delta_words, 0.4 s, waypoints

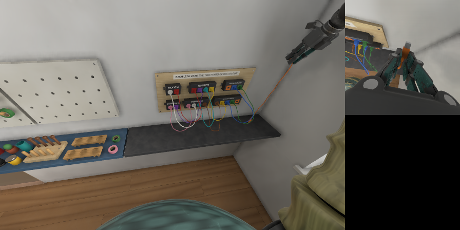R 650 170 670, -3 86 50, 100 0 6, 14. Base. Camera 1402, 0 65 76, 100 0 0

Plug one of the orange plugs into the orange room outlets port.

R right 0 close 14 B500500500
